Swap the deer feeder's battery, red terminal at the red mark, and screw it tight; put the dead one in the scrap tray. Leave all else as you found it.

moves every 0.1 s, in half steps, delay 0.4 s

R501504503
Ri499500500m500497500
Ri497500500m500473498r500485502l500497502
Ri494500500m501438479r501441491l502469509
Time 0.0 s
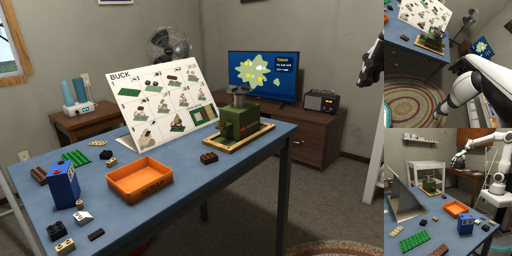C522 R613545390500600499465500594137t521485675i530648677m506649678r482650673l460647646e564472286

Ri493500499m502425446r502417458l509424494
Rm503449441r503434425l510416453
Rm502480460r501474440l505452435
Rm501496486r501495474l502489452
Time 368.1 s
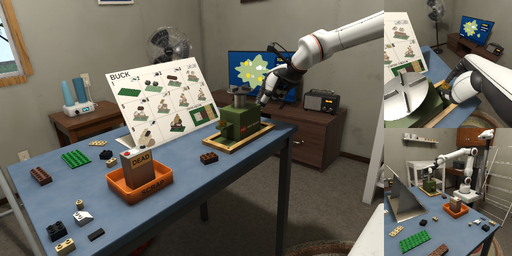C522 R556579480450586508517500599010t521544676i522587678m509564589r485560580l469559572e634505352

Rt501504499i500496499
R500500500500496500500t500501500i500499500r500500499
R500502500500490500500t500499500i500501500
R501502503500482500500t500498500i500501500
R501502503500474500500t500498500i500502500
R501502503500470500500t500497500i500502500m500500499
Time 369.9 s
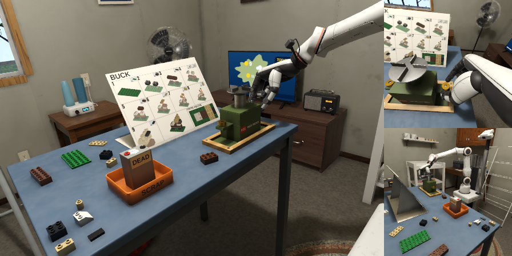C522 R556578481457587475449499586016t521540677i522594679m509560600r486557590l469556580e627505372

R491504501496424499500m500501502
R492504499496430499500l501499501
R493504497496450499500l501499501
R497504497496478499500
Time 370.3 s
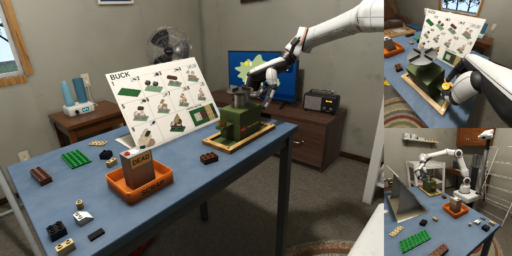C522 R555578481478587456410499543016t521540677i521594678m509560604r486557593l469556582e622513399

hold
hold
R501504498
hold
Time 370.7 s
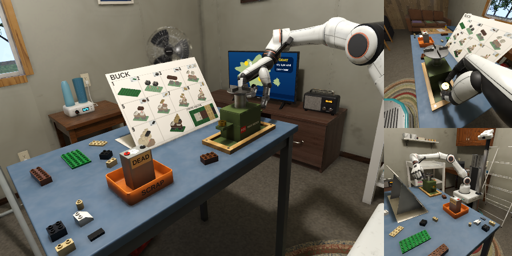C522 R554579482501587451400499495017t521540677i521594678m509561605r486557594l470555584e614527419

Rt500504500i500497500
Rt500506500i500496500
R501502496500502500500i500496500
R501502498500504500500t501500500i500496500
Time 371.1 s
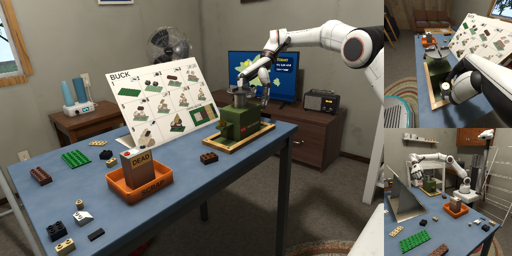C522 R554579482503587450400499493017t521540677i521594678m509561605r486557594l470555584e613528420

R501500498500504500500i501495500
R501502498500504500500t501506499i501496499m499501499
R503502497500510500500t501513497i501492497m500500496r500500496l500501497
R506500496500528500500t502518495i502487496m500499495l501501496
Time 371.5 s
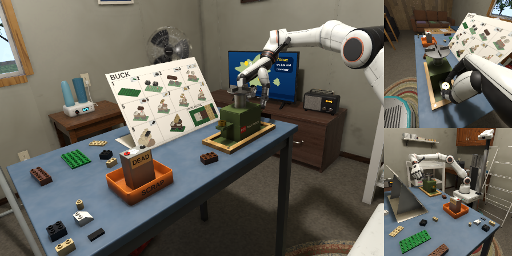C522 R555579481503587450400499493011t521543677i521590678m509561605r486557594l470555584e613528420

R508500497502548501500m500500495r500500496
R510500495502564501500m500500495r500500496l501501496
R511500494502572501500i502486496m500500496r500500496
R511500494502578501500m500500496r500501496l500501497
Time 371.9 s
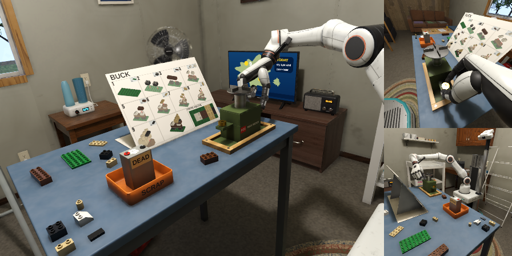C522 R554579482501586450400499496011t521543677i522588678m509562605r486557594l470555584e614527419

R510500491502580501500m500500496r499501496l500501497
R508500490504582500500m500500496r499501496l500501497
R509500488504580500500m500500496r500501496l500501497
R506498490504564500500
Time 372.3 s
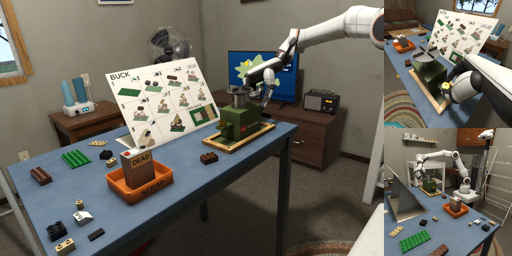C522 R555579481483586452406500533009t521546676i522589678m509562598r486557588l470557579e621514402

R503500493503548499500m500501497r500502498l500501498
R502500494501540498500
R502500494501540498500
R502500494503540499500m500501499r499502499
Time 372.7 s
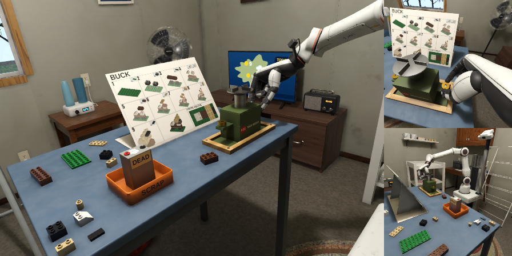C522 R556579481457586472446500584009t521545676i522588678m509562592r486558582l469558574e626505375

R502500494503538499500
R502500494501534498500
R500500494501532498500
R500500496500530500500
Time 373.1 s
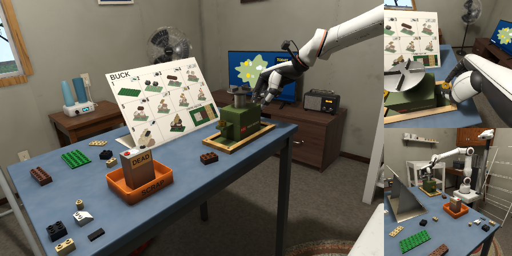C522 R556579480451586487476501597009t521545676i522588678m509563589r486560580l469559572e629504361

R500500496500530500500
R501500498500520500500
hold
hold
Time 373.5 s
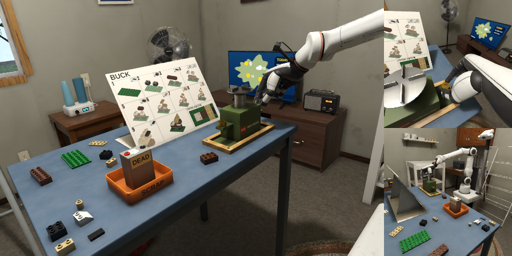C522 R556579480450586501503500600010t521546676i522589678m509564589r485561580l469560572e632504353

hold
R502500501500498500500t503508498i501492498
R501500503500492500500t500501500i500499500
R501500503500484500500t500499500i500501500
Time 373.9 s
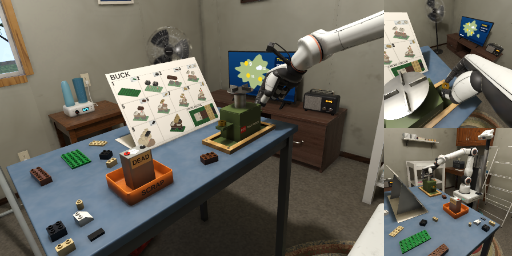C522 R556579480450586509517500599010t520546676i522589678m509564589r485561580l469560572e634505352

R501500503500476500500t500499500i500502500
R503502503500472500500t500499500i500502500
R502504505500468500500t500498500i500502500
R500502504499464502500t500497500
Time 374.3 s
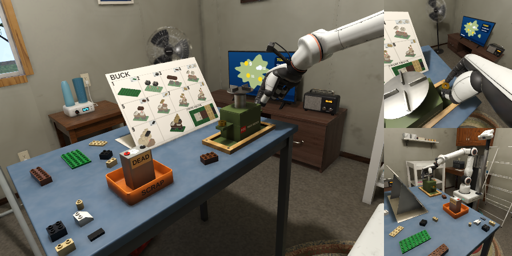C522 R556579480450586507514500599011t520544677i522589678m509564589r485561580l469560572e634504352

R500502504499462502500m500500503r500500504l500499502
R500502504501462503500t501498500i499501500m500497510r500497508l501497507
R499502504499462502500m500498508r500498505l501498505
R499502504499462502500r500498507l501498507
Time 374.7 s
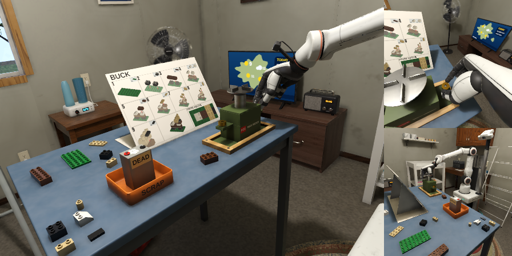C522 R556579480451587497494500600014t520543677i522592678m509564589r485561580l469560572e631504356

R498504506500456500500t501500500m499500503r500498506l501499506
R495504507500440500500r500498505l501499505
R493504508500426500500m500500503r500500503
R493504506497420501500m500500503r500500502
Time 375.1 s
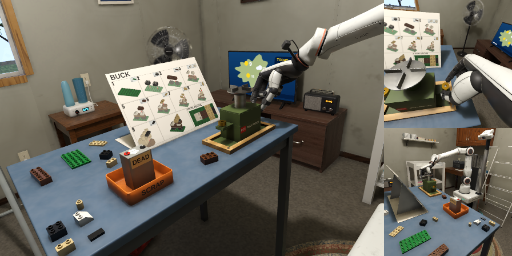C522 R556578481453587483466500594016t520540677i522593678m510561597r486559586l469557578e628504364

R492504505497418501500m500500503l500500501
R492504503497420501500m500500503
R491504501496424499500m500501503
R492504499496428499500
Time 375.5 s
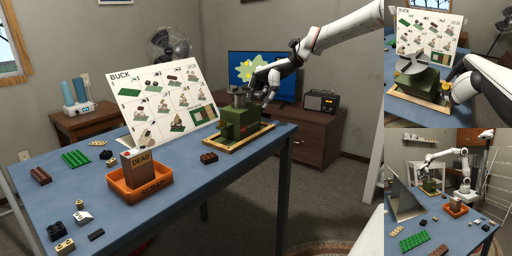C522 R555578481465587467430499571017t521540677i522594678m509561599r486557593l470555584e625507383

R490502498496442499500m500501502
R494502498496470499500
hold
hold
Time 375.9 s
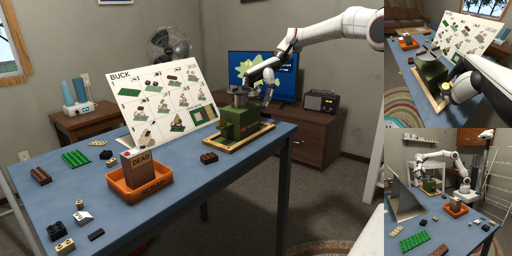C522 R555579482490588453402499519016t521540677i522594678m509561603r486557594l469555585e618519409

hold
hold
Rt500502500i500497500
R501502496500502500500t500505500i500494500
